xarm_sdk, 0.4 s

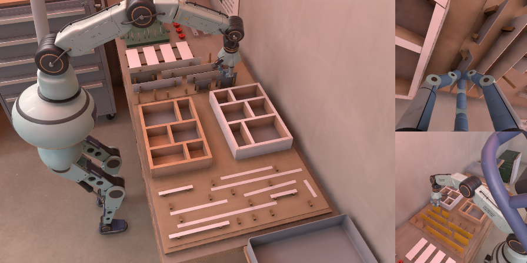R 642 -38 92, 0 21 -98, -1 98 21, 0, tips 0 -8 146, 6 4 146, -6 4 146. Base. Camera 206 -1271 1079, 17 68 -72, 97 -25 0
arm.set_servo_cartesian([642.5, -38.4, 92.2, 167.8, 0.2, -179.5])
arm.set_gripper_position(0)
arm.move_thumb(0.0, -8.5, 146.5)
arm.move_index(6.1, 4.2, 146.2)
arm.move_middle(-6.0, 4.2, 146.1)
base.move(0.0, 0.0, 0.0)

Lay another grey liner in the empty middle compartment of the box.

arm.set_servo_cartesian([642.5, -45.5, 126.6, 167.8, 0.2, -179.5])
arm.move_thumb(0.0, 0.4, 141.9)
arm.move_index(-4.9, -2.9, 139.1)
arm.move_middle(3.5, -2.5, 139.7)
base.move(-0.1, -0.1, 0.0)
